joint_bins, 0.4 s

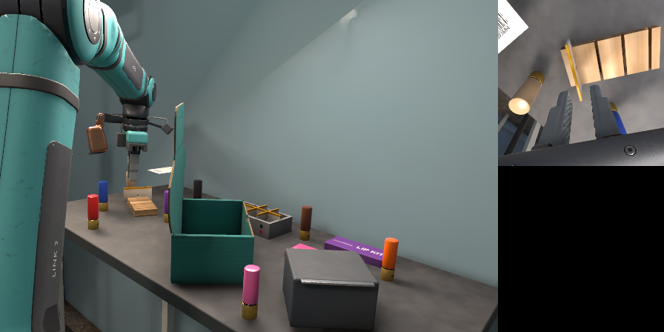R joints -44 14 92 3 76 -113, 569 513 80, -5 2 -100, -40 -92 1, 22. Base. Camera -28 -395 329, 75 63 -19, 65 -76 6

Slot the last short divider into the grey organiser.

128 128 129 128 127 128 51 128 128 128
